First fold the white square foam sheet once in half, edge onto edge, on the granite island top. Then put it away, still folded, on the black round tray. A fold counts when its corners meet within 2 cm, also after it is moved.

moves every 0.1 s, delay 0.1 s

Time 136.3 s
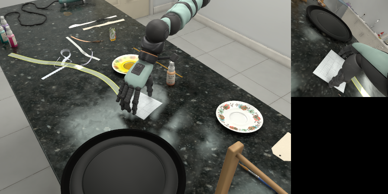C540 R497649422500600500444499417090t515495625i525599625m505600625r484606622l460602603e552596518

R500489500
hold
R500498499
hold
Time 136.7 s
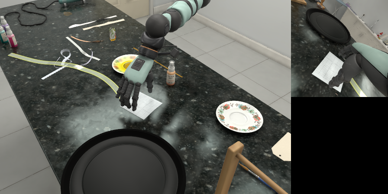C540 R497647422499600500444499417090t515495625i525599625m505600625r484606622l460602603e552596518

hold
Rt500508500i499495500m500491500
Rt499519500i499486502m500483500
Rt499520500i499486502m500484500
Rt500515499i499487500m500486500
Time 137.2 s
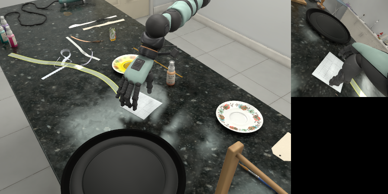C540 R497646422499600500444499417068t515507625i524591627m505588625r484606622l460602603e552596518

hold
Ri500495499
Ri500496499
hold
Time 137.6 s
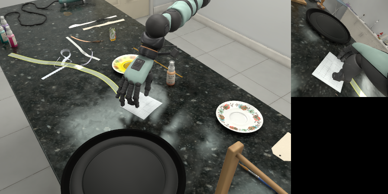C540 R497646422499600500444499417046t515517624i523579626m505578625r484606622l460602603e552596518

hold
R501505500500503499500
R501510500500506499500
R501510500500505500500
R500509500
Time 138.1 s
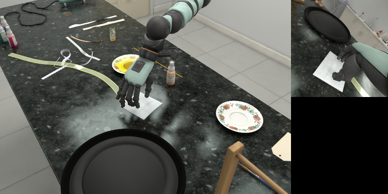C540 R497649422500600499439500421045t515517624i523578625m505578625r484606622l460602603e553596517

R500508500
R500507500
R501505501
R501505502
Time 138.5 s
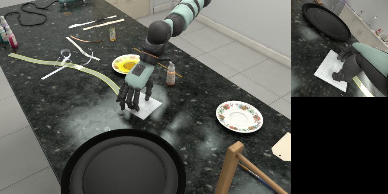C540 R497651422500600499439499421045t515517624i523577625m505577625r484606622l460602603e553596517

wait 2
Rt500514500i499492501m500491501
Rt499519500m500492502
Rt500520500m500492502
Rt501517500i499492501m500492502
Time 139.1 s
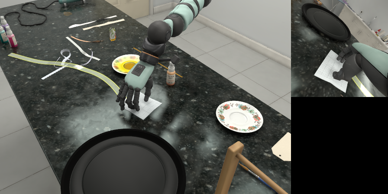C540 R497651421500600499439499421032t514526625i523572626m505573627r484606622l460602603e553596517

Rt501511499i499492500m500491500
Rm500490500
Ri499489499m500489499
Ri499490499m500489498
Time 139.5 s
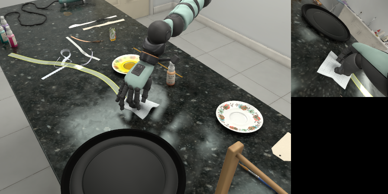C540 R497651421499600499439498421015t515535625i522566627m505565627r484606622l460602603e553596517

Ri499489498m500491498
hold
hold
hold
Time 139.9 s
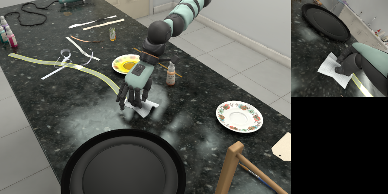C540 R497651421500600499439499421005t514536625i521557626m505556626r484606622l460602603e553596517

hold
R502495502
R502485502500500500500
R501479500499501501500
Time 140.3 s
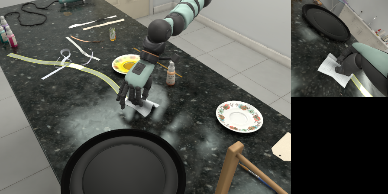C540 R497648422500600499439499421004t515537625i521556626m505556626r484606622l460602603e553596517

R502479498499502502500
R505485493496506504500
R509492488493511507500
R511496487492514509500
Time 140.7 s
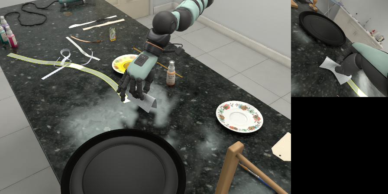C540 R499641419493600493432490428003t515537625i521556626m505555626r484606622l460602603e557596516

R511496487492514510500
R510498489491511511500
R509499491490507513500
R508501494490505515500
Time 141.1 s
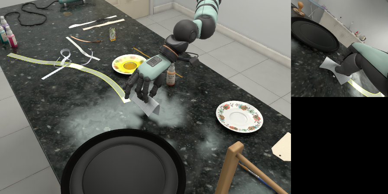C540 R503640414475595481424469443003t515537625i521556626m505555626r484606622l460602603e563597515

R508501494490503515500
R507502495490502515500
R506503495489503515500
R508504495490502514500
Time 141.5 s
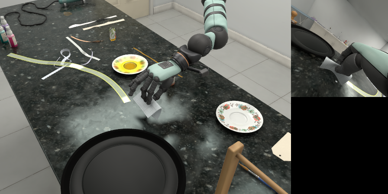C540 R505640411453583468432444454003t515537625i521556626m505555626r484606622l460602603e567597515

R509506497493501511500
R510509503
R512510506500501499500
R512511508503500495500
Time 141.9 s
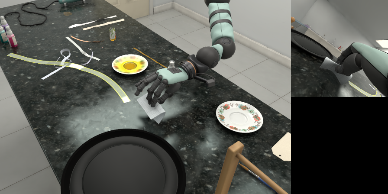C540 R510644412446576464436435458003t515537625i521556626m505555626r484606622l460602603e570596514

R511510507505500493500
R508508506507500489500
R506506503509500486500
R503506502510500485500
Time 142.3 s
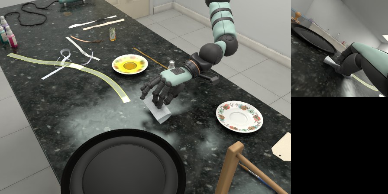C540 R514648415459587473427451452003t515537625i521556626m505555626r484606622l460602603e570597516

R502505501510500484500
R501504500510500484500
R500504500510500484500
R500504500510500484500
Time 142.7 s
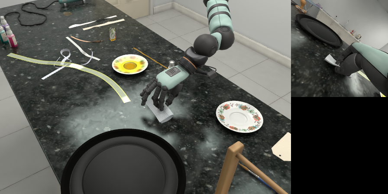C540 R516650415481597487419477446003t515537625i521556625m505555626r484606622l460602603e567596512

R499504500510500485500
R500502500506500490500
R500501501
hold
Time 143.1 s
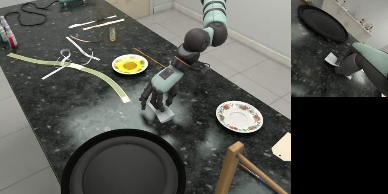C540 R516651416496600496417494445003t515536625i521555625m505555625r484606622l460602603e565594508

hold
Rt500492500
Rt501482500
Rt501475500
Rt500474499
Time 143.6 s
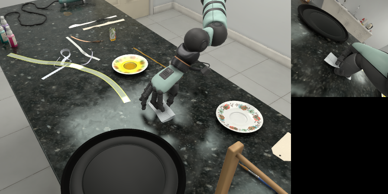C540 R516651416496600496417494445014t515525625i521555625m505554625r484606622l460602603e565594508

Rt500478498
Rt500483498
Rt500492499
Rt500500501
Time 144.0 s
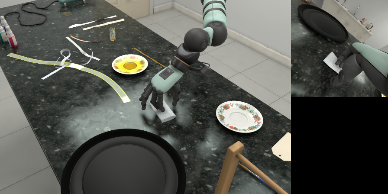C540 R516651416496600496417494445040t515499624i521554625m505554625r484606622l460602603e565594508

Rt500504501
hold
Rt500503500
hold
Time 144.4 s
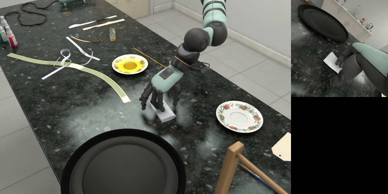C540 R516651416496600496417494445036t515503624i521554625m505554625r484606622l460602603e565594508

hold
R501498501501500500500
R503494502501500499500
R504489502
R504486503
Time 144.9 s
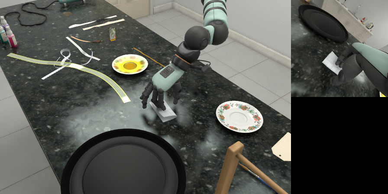C540 R517648417497600497417496445036t515503624i521554625m505554625r484606622l460602603e565594508

R506483503500500501500
R508482504
R510482506
R510484507
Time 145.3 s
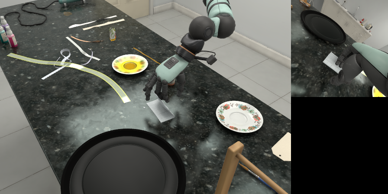C540 R520641419496600497417495445036t515503624i521554625m505554625r484606622l460602603e567594508

R508491505
hold
R500500500
hold
hold
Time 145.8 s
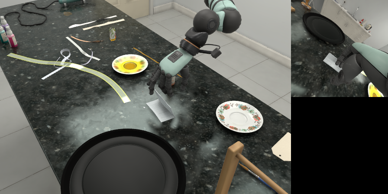C540 R522638420496600497417495445036t515503624i521554625m505554625r484606622l460602603e568594508

hold
R499500499
hold
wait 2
R503502485500504499500
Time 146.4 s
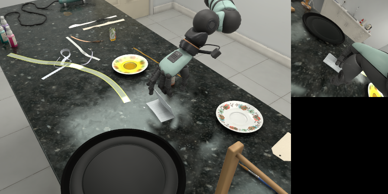C540 R522638420496600497417495445036t515503624i521554625m505554625r484606622l460602603e568594508

R505505473501507498500
R505508474501506498500
R502515488501504498500
R500518496
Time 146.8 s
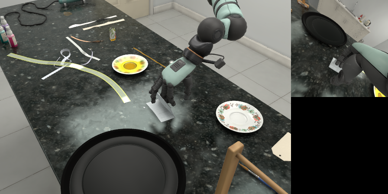C540 R524643411499600499412499452036t515503624i521554625m505554625r484606622l460602603e568588497

R498518498
R499517500
R500514500
R500511500
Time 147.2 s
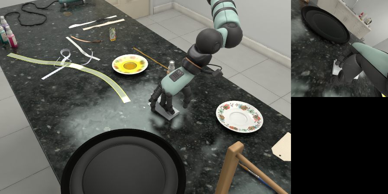C540 R524650410499600499412499453036t515503624i521554625m505554625r484606622l460602603e568588498

R500509500
R500507500
hold
R501500502
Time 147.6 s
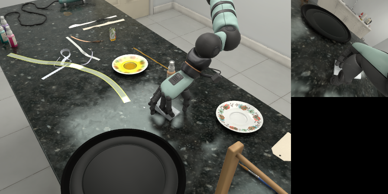C540 R523651409499600499412498453034t515503624i521552624m505552624r484606622l460602603e567588498

R502493503
R500486508
R498481514
R496480519
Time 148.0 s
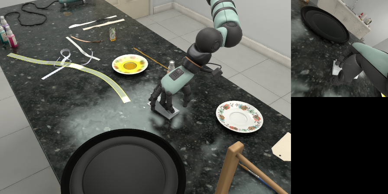C540 R523646413499600499412498453036t515503624i521554625m505554625r484606622l460602603e568590500

R496481519
R497488512
hold
hold
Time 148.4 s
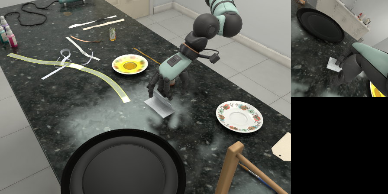C540 R522641418499600499412498453036t515503624i521554625m505554625r484606622l460602603e568591503

hold
R492499513500495501500
R483497525500490501500
R479498532501489500500
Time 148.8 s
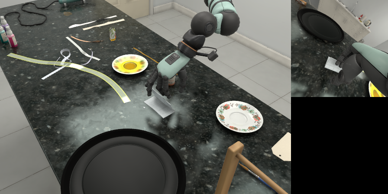C540 R518640424498600499416498446036t515503624i521554625m505554625r484606622l460602603e566595510

R481498527500489500500
R488507517500493500500
R496516506
R499519498
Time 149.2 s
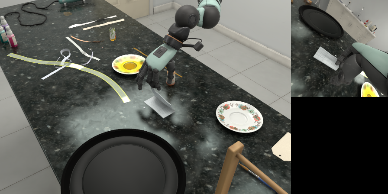C540 R512643431498600499422498437036t515503624i521554625m505554625r484606622l460602603e564599521

R499520499
R499517500
R500513500
R500510500
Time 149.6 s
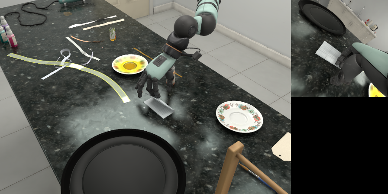C540 R512650431498600499422498438036t515503624i521554625m505554625r484606622l460602603e564599523

R500509500
R500507500
hold
hold
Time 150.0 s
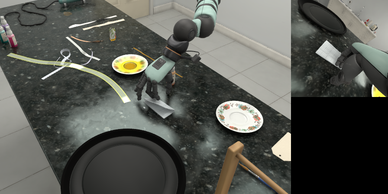C540 R512652430498600499422497438034t515503624i521552624m505552624r484606622l460602603e564599523

R503503500
R504502497
R506502492
R507502490
R507502489
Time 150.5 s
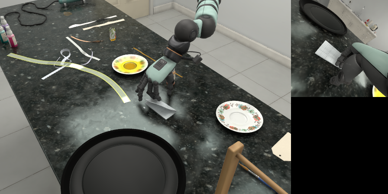C540 R513651428498600499422498438034t515503624i521552624m505553624r484606622l460602603e564599520

R506501489
R506500490
R505498492
R504492496
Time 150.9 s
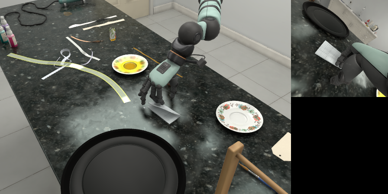C540 R516651424498600499422498438035t515503624i521553625m505554625r484606622l460602603e564597516

R503484499
R503478502
R504476503
R503485502
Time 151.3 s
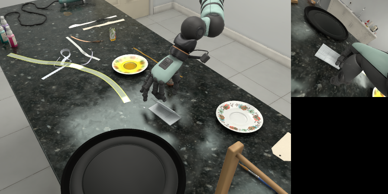C540 R517644424498600499422498438036t515503624i521554625m505554625r484606622l460602603e565597515

hold
hold
R509500488500499500500
R518499476500497500500
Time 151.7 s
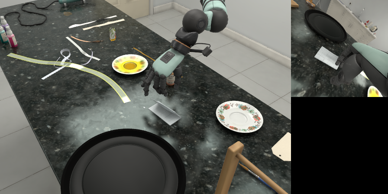C540 R518641424498600499422498438036t515503624i521554625m505554625r484606622l460602603e565596513

R521498470500497500500
R519501473500498500500
R515506480500498500500
R508511488
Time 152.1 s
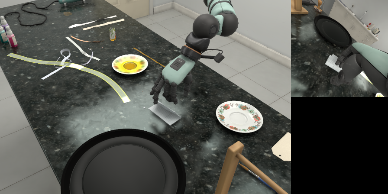C540 R527641411498600499424498434036t515503624i521554625m505554625r484606622l460602603e568592505

R502516494
R500518497
R499516500
R499513501
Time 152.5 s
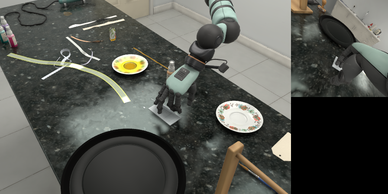C540 R528649409498600500425498434036t515503624i521554625m505554625r484606622l460602603e567592505

R500511500
R500510501
hold
R501506502
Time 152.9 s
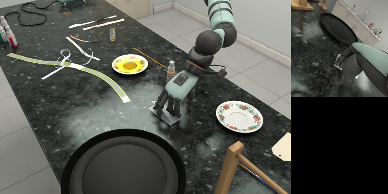C540 R528652408498600499425498434034t515503624i521552624m505552624r484606622l460602603e567592505

hold
hold
R502499503
R502491504500499500500
R501483506496499504500
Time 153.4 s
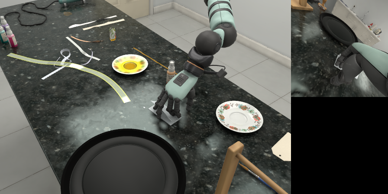C540 R528651409498600499425498434035t515503624i521554625m505554625r484606622l460602603e567593506

R498479509493500508500
R492482515491500511500
R485486518491500511500
R489493513494500507500
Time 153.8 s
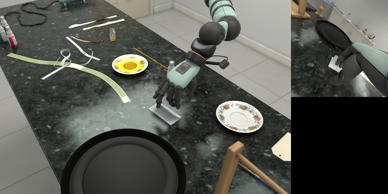C540 R525643414486598487427481435036t515503624i521554625m505554625r484606622l460602603e569598517

hold
R500499499
hold
hold
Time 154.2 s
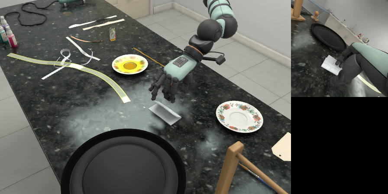C540 R523641415482597484428476435036t515503624i521554625m505554625r484606622l460602603e569598519

hold
Rt500517500i501508500m500508499
hold
Ri501508500m500508499
Ri501509500m500511501
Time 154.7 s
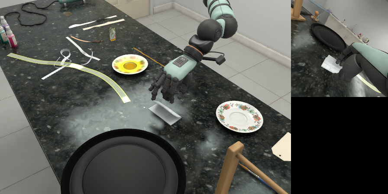C540 R523641415482597484428476435028t515518624i522562625m505562624r484606622l460602603e569598519

Ri501510500m500511501
Ri501509500
hold
hold
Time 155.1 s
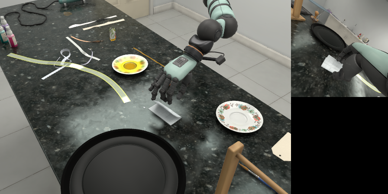C540 R523641415482597484428476435037t515520624i523572625m505572625r484606622l460602603e569598519

hold
hold
R496503499495500506500
R494506498490500511500
R494507499489499513500
